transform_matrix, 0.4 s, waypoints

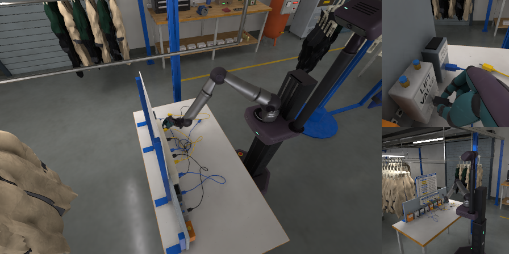R 675 -274 56, 65 -1 -76, -3 -100 0, 2, tips 14 36 123, 16 60 125, 7 45 63, -10 43 56, -22 41 51. Base. Camera 792 602 1087, -23 -61 -76, -94 34 1
matrix: 0.760 -0.026 0.650 0.675 -0.021 -1.000 -0.015 -0.274 0.650 -0.003 -0.760 0.056; gripper: 0.002; thumb: 0.014 0.036 0.123; index: 0.016 0.060 0.125; middle: 0.007 0.045 0.063; ring: -0.010 0.043 0.056; little: -0.022 0.041 0.051
base: 0.000 0.000 0.000

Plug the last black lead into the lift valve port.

matrix: 0.757 -0.017 0.653 0.686 -0.016 -1.000 -0.007 -0.268 0.653 -0.005 -0.757 0.056; gripper: 0.000; thumb: 0.020 0.065 0.109; index: 0.023 0.027 0.109; ring: -0.010 0.043 0.055; little: -0.021 0.041 0.052
